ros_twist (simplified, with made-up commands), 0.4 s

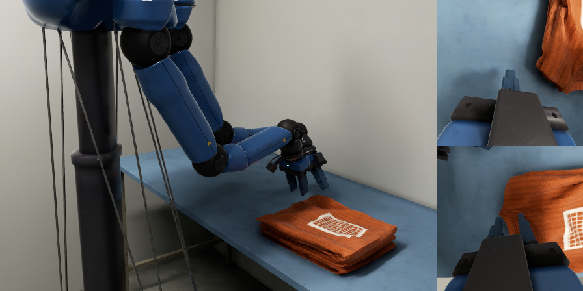R 499 185 910, 24 23 -94, 70 -72 0, 36. L 611 320 874, 43 -44 -79, -72 -70 0, 0. Base. Camera 299 -1233 1435, -5 96 -26, 100 5 1

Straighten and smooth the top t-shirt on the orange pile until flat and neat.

right_twist: {linear: {x: 0.035, y: 0.025, z: -0.062}, angular: {x: -0.08, y: 0.07, z: 0.02}}
right_gripper: {position: 0.033}
left_twist: {linear: {x: 0.000, y: 0.000, z: 0.000}, angular: {x: 0.00, y: 0.00, z: 0.00}}
left_gripper: {position: 0.000}
cmd_vel: {linear: {x: 0.000, y: 0.000}, angular: {z: 0.000}}
